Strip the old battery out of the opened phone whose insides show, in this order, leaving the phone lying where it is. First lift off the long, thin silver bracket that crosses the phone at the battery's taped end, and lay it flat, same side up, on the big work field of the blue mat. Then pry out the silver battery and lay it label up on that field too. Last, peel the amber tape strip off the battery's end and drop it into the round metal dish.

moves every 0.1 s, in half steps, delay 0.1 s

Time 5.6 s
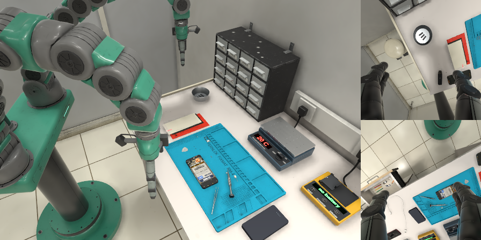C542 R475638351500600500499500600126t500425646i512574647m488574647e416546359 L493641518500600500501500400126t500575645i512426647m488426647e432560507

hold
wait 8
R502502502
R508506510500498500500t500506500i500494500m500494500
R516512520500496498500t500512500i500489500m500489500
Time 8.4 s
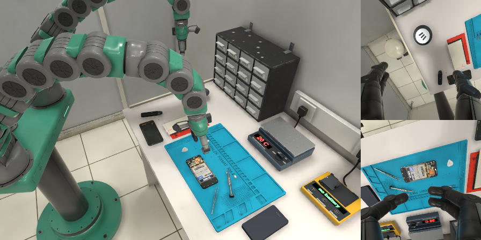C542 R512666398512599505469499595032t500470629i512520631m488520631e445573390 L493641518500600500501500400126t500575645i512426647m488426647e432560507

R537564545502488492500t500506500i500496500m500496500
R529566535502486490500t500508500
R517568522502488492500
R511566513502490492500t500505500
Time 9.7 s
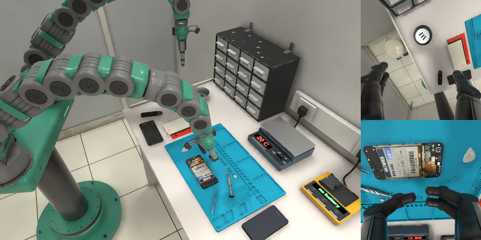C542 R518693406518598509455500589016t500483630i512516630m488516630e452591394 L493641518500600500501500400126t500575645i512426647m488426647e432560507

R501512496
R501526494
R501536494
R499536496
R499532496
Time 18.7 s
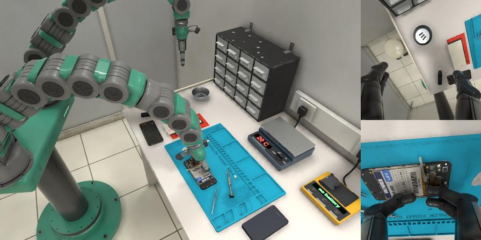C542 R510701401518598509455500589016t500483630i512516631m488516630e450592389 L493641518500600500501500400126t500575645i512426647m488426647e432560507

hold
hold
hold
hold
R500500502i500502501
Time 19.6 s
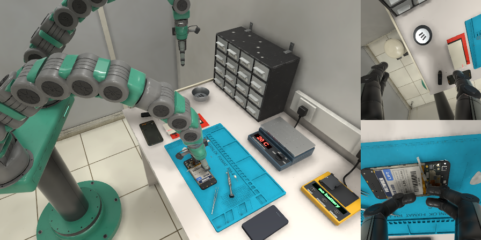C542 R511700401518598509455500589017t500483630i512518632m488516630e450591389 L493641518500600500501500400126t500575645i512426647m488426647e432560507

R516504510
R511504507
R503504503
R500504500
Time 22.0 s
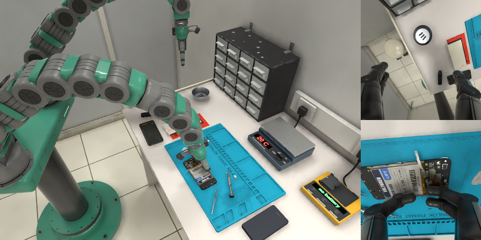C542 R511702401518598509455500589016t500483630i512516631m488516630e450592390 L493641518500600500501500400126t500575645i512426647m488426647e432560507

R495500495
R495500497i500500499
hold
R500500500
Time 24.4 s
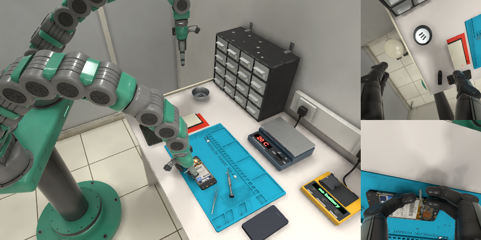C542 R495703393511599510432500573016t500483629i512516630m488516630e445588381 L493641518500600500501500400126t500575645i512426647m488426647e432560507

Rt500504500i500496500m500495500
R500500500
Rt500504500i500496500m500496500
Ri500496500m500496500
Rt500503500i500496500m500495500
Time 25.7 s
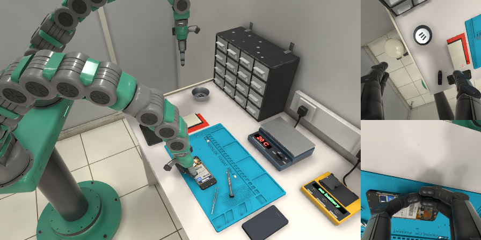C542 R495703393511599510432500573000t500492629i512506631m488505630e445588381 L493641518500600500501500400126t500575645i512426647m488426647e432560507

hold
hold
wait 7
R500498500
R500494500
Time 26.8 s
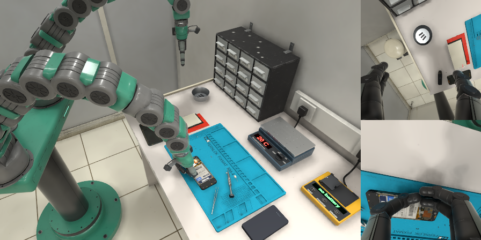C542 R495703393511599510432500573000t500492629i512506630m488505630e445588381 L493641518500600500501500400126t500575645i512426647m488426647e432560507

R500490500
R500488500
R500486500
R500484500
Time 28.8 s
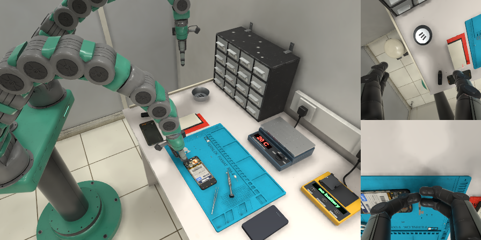C542 R488701411513599507450500586000t500492629i512506630m488505630e440583398 L493641518500600500501500400126t500575645i512426647m488426647e432560507

hold
R500504498500500500500
hold
hold
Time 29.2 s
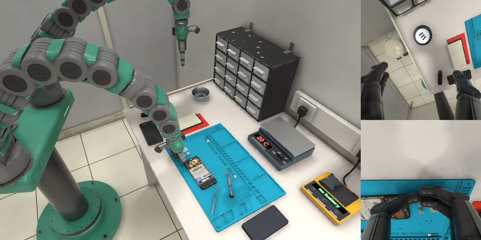C542 R488704411513599507450500587000t500492629i512506630m488505630e441585398 L493641518500600500501500400126t500575645i512426647m488426647e432560507

R500500500
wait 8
Ri500499500
Rt500501500m500499500
Rt500499500i500501500m500501500
Rt500498500i500502500m500502500
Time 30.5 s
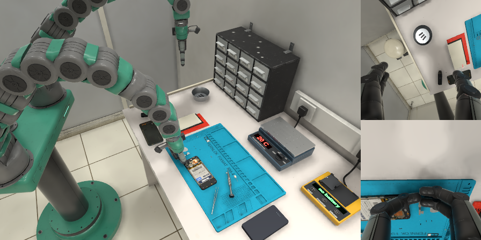C542 R488704411513599507450500587000t500492629i512506630m488505630e441585398 L493641518500600500501500400126t500575645i512426647m488426647e432560507

Rt500497500i500503500m500503500
Rt500497500i500504500m500503500
Rt500493500i500507500m500507500
Rt500490500i500510500m500510500
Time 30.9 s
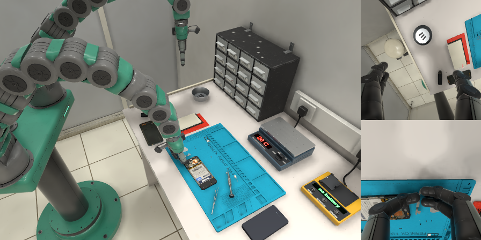C542 R488704411513599507450500587002t500489629i512509630m488508630e441585398 L493641518500600500501500400126t500575645i512426647m488426647e432560507

Rt500492500
Rt500495501
Rt500497501
Rt500497501
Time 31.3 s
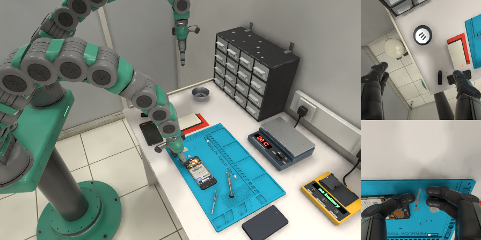C542 R488704411513599507450500587019t500481629i512518630m488517630e441585398 L493641518500600500501500400126t500575645i512426647m488426647e432560507

hold
hold
Rt500498502
hold
Rt500498502
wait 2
R502500500t500491501i500506500m500506500 L502504482500504500500t500494500i500506500m500506500
R502498500t500484501i500511500m500512500 L504510464498508498500t500489500i500511500m500511500
R500494500t500476505i500516504m500516504 L507518442498512498500t500488500i500512500m500512500
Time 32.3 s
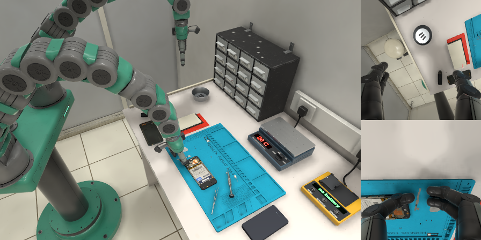C542 R488703411513599507450500587022t500479629i512519630m488519630e441585398 L493641517500600500500500400126t500574646i512427647m488427647e432560507

R500492500t500472511i500518512m500515509 L508522430499514496500t500490500i500511500m500511500
R500490498t500466515i500518515m500518515 L510526412499518496500t500493500i500511500m500511500
R500490498t500464511i500519511m500519512 L510528402499522496500t500494500i500511500m500511500
R500496498t500464505i500518505m500520507 L514530394497524495500t500495500i500511500m500511500
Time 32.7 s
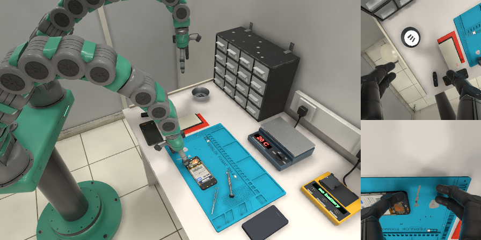C542 R488700411514599507450501587071t500454640i512542643m488541642e439581399 L495646500503600499488499401099t500560646i512444647m488444647e432561495

R501498496t500469498i500518502m500517502 L512532394497522493500t500494500i500511499m500511499
R507480487502500500500t500479496i500518501m500516501 L510532394497522493500t500493500i500511495m500511495
R516462477500500498500t500496501i500517501m500515501 L510532394497522493500t500492500i500512490m500512490
R529454463499500496500t500506503 L512532394497522495500t500491499i500506493m500506493
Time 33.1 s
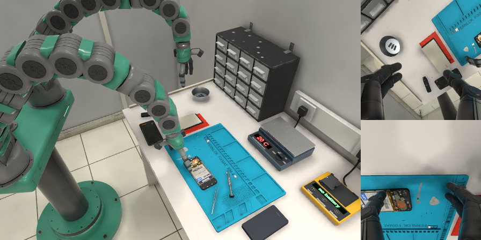C542 R489696410514599507450501587126t500415641i512565647m488563647e438579396 L497652478506600497472499404077t500552646i512458644m488458644e433564482

R540454452497502493500t500510505i500507500m500509500 L512530394497524495500t500491496i500504493m500504493
R551464438495502493500 L514530394497524493500t500491493i500502496m500502496
R558478427496502491500 L514530394497522493500t500491490
R561494422496502491500t500501500 L512530392497522493500t500495493
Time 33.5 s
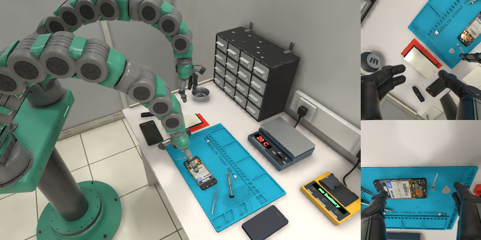C542 R498688399518598505451505587126t500424645i512574647m488574647e440577388 L500659457509599495457499410059t500541641i512464636m488464636e435569469

R561504422496502491500 L512532394497522493500t500497494
R561506420496502491500 L509534395497524493500t500498501i500503499m500503499
R563502422496502491500 L509534395497522495500t500502502i500500499m500500499
R558504427496502491500 L512530394497522495500t500499500
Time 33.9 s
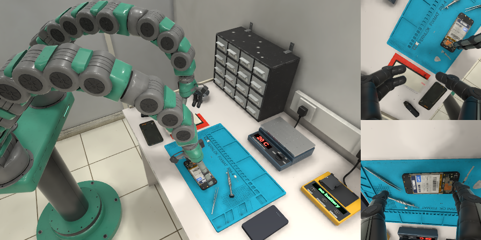C542 R510688382523597502453509588126t500425645i512575647m488575647e445582378 L502665435512599492443500418053t500536636i512466635m488466635e437576456

R554504434496502491500 L514530394497522493500t500500497i500499500m500499500
R543504444 L511534396497524493500t500499497
R537502453497500493500 L512534394495524493500
R531502462497500493500 L514542401495524493500
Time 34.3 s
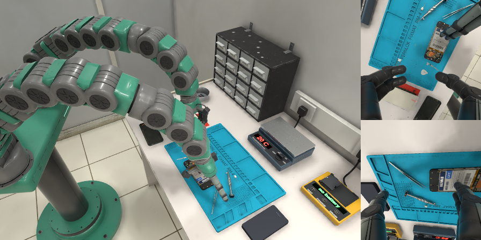C542 R520689370527596500454512588126t500425645i512575647m488575647e449586373 L504670416513599489432501427054t500536634i512465634m488465634e439584447

R523506470 L517554407495524493500
R514504483 L516562422497522493500
R506500493 L516572438497522493500
R502496500498500498500 L513572460497518495500
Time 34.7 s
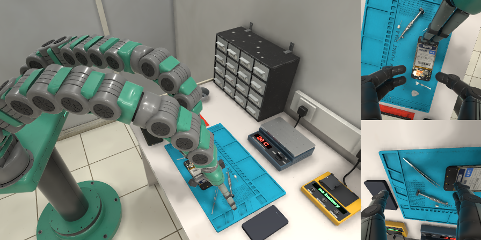C542 R525690364529596500454514588126t500425645i512575647m488575647e451590370 L508682395515598485420503441054t500536634i512465634m488465634e445604436

R500498500 L514564474497514495500
L512554484497512495500
L509542488497510495500
L506520493
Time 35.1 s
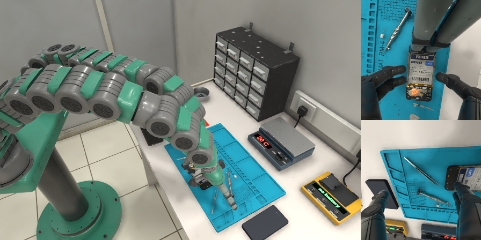C542 R525689364530595499454515588126t500425645i512575647m488575647e451589370 L510695389515597482414504449054t500536634i512465634m488465634e447615435

L503506497
hold
hold
R502510498 L500504500
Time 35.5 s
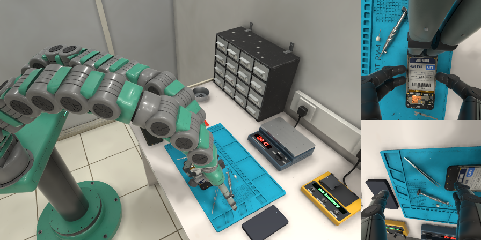C542 R525689364530595499454515588126t500425645i512575647m488575647e451589370 L511696389516597481413505450054t500536634i512465634m488465634e447616435

R502520498 L500506500
R502528498 L500508498
R502526498 L500508498
R502520498 L500510498
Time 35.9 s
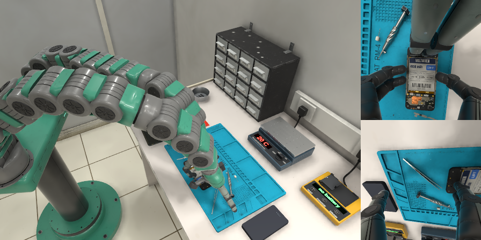C542 R525693364530595499454515588126t500425645i512575647m488575647e452592370 L511697389516597481413505450054t500536634i512465634m488465634e447616435

R502514498 L500510498
Ri500499500 L500510498
Ri500498500 L502510500500498500500
L502508500
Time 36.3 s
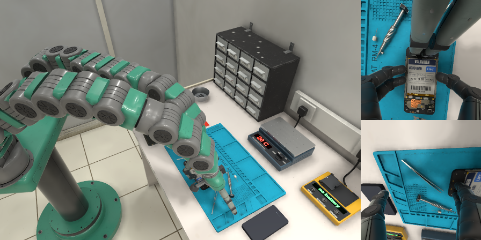C542 R526695363529596500454514588126t500425645i512576646m488575647e453594369 L511699388516597481413505450054t500536634i512465634m488465634e447618435

Ri500497500 L500508500
Ri500497501 L500508500
Ri500496501 L500508500
Ri500496502 L500506500
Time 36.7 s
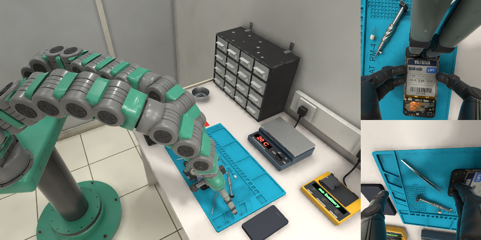C542 R526695363529596500454514588126t500425645i512576645m488575647e453594369 L511701388516597481414505449054t500536633i512465634m488465634e448619434

L500506500
hold
Ri500495502 L500508500
hold
Ri500495502
Ri500495503 Lt500501502
Ri500494503 Lm500500501
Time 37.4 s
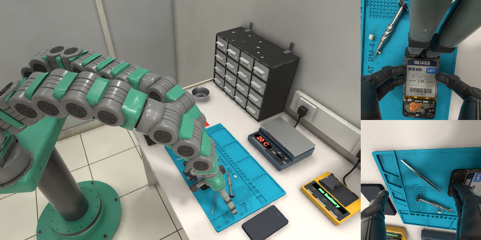C542 R526695363529596500454514588126t500425645i512575646m488575647e453594369 L511701388516597481414505449053t500536633i512465634m488465634e448619434

Lt500499499i500502497m500502497
Lt500498500i500502500m500502500
Lt500493499i500505499m500506499
L502508502t500489497i500508498m500508498
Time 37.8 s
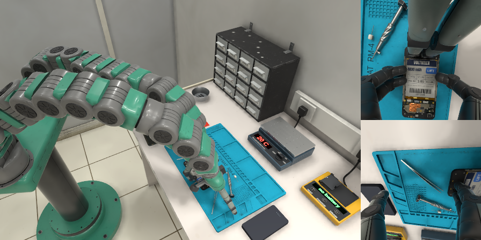C542 R526695363529596500454514588126t500425645i512575646m488575647e453594369 L511701388516597481414505449050t500534632i512467633m488467633e448620434

Ri500493502 Lt500490497
Lt500491497i500504498
Lt500493498i500499500m500507498
Ri500493503 Lt500495499i500497501m500505499
Lt500497500i500496502m500504500
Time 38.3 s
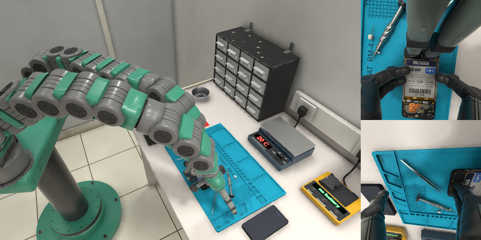C542 R526695363529596500454514588126t500425645i512575646m488575647e453594369 L511701388516597481414505449048t500534632i512473631m488466633e448620434

Lt500497500i500496501m500503500
Ri500492503 Lt500498500m500502500
Lt500496500i500499500m500503500
L502506502499500504500t500490498i500505499m500508499
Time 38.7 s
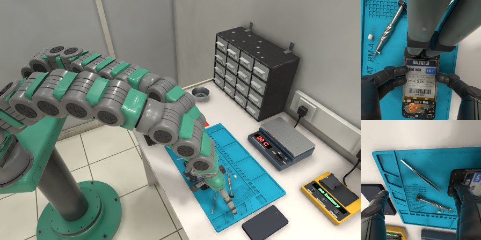C542 R526695363529596500454514588126t500425645i512575646m488575647e453594369 L511701388516597481414505449050t500535632i512469633m488466633e448620434

L502504502497500505500t500483495i500511497m500514497
Ri500492503 L502504502494500507500t500480492i500513496m500517495
L503502503494500509500t500481492i500510495m500518493
L506502501493500513500t500485491i500503497m500516494
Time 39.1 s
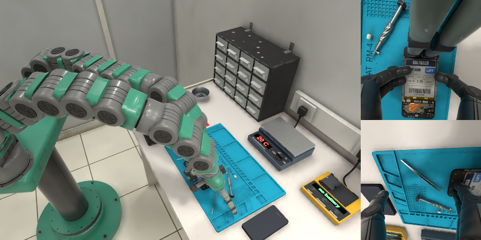C542 R526695363529596500454514588126t500425645i512575647m488575647e453594369 L511701388513597479414501450044t500533633i512479630m488465633e450623436

L505502503493500513500t500489493i500496499m500513495e521560509
L503504505494500509500t500491494i500493501m500512495
Ri500492502 Lt500492496m500511497
hold
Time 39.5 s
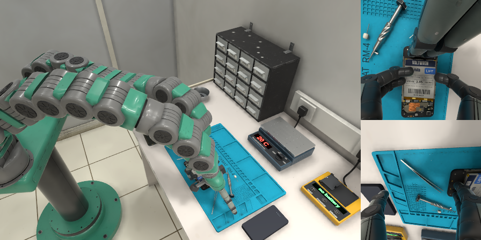C542 R526695363529596500454514588126t500425645i512574647m488575647e453594369 L511701388506597476413493450045t500533631i512477628m488464632e452632436

Lt500490496i500499500m500512497
R500506500i500492503 L502504502500498500500t500489496i500501500
L502502502m500513497e499482504
L502498502e500472502
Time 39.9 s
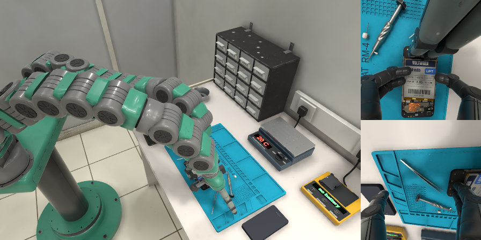C542 R526695364529596500454514588126t500425645i512574646m488575647e453594369 L511701388506597476414493450046t500533630i512476628m488465631e452631436

L502496502500500500500e497466497
L502492502501500496500e494460492
L500488500503500495500
L502484500504498493500
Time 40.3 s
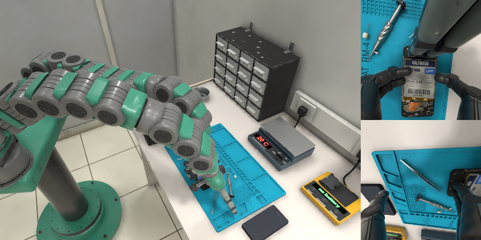C542 R526695364529596500454514588126t500425645i512573647m488575647e453594369 L511700388508597476413495450045t500533630i512477628m488464632e451623435

L500488502506498491500
L502482500506500491500
L500482502506500491500
Ri500493503 L500484500504500491500
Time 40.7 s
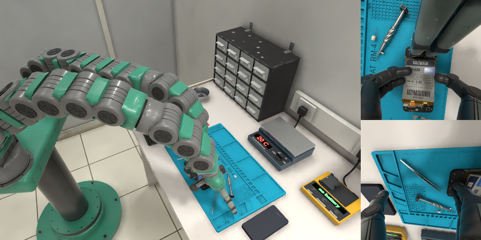C542 R526695364529596500454514588126t500425645i512574647m488575647e453594369 L511698388512597479414500450045t500533630i512477628m488464633e449617433

L498488498m500515495
L498494500
hold
hold
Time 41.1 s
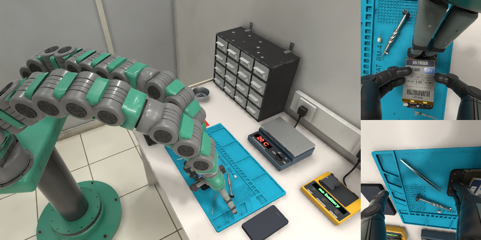C542 R526695364529596500454514588126t500425645i512574647m488575647e453594369 L511695388516597481414505450045t500532630i512477628m488464633e447613432

R504496493i500493502 L505500505
R509484488 L509500512498500498500
R514472485497502497500i500497501 L516498518495500495500
R519466488i500504498 L519496523494502492500
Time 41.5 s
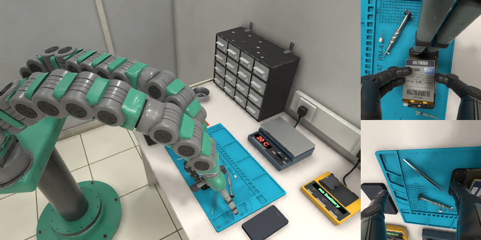C542 R526694362530596500454514588126t500425645i512568649m488575647e453593369 L512695389517597481414505450045t500532630i512477628m488464633e447613433

R530466496500504500500i500506498 L524496528492502492500
R539470507 L527500535490504491500
R544478516 L534498539488504489500
R542486522498502500500 L536496541486504489500
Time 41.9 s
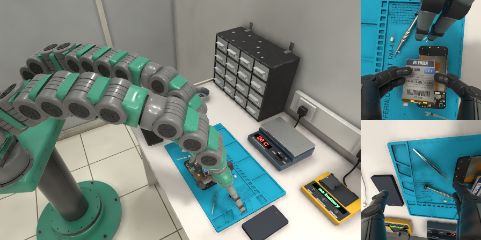C542 R533687362529596499456514589126t500425645i512573647m488575647e456594371 L518695396522594474413507451045t500532630i512477628m488464633e449609442

R540488523498504498500 L533500536487502487500
R536494521 L529506535488502489500
R531494517 L521514523492502492500
R527494516500502500500 L511528515
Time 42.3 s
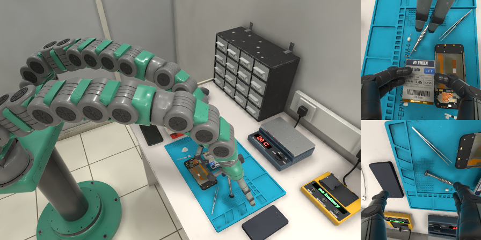C542 R541685366529596498458515589126t500425645i512573647m488575647e461600375 L525695403529589465413510452045t500532630i512477628m488464633e450609450

R526492514 L503530503
R518500510 L502526502
R513498507 L500518500
L500512500
